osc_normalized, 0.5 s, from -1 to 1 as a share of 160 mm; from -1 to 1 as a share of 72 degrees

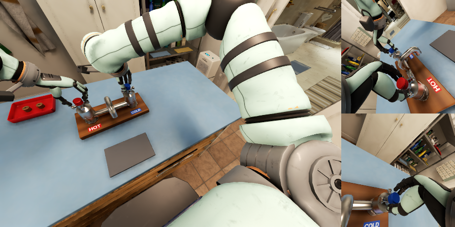R 557 -89 145, 0 -1 -100, 85 -53 0, 34, tips 13 16 104, 20 63 106, 5 62 105. L 548 91 142, -1 1 -100, -22 97 2, 34, tips 13 -16 104, 20 -63 105, 6 -63 105. Base. Camera 149 -39 465, 49 -36 -79, -49 -87 8

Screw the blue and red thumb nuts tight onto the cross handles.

[-0.002, 0.001, 0.002, -0.003, 0.004, 0.803, 0.15, 0.000, 0.000, 0.000, 0.000, 0.000, 0.000, 0.000, 0.000, 0.000, -0.001, -0.007, -0.001, 0.007, -0.003, 0.806, 0.15, 0.000, 0.000, 0.000, 0.000, 0.000, 0.000, 0.000, 0.000, 0.000, 0.000, 0.000, 0.000]
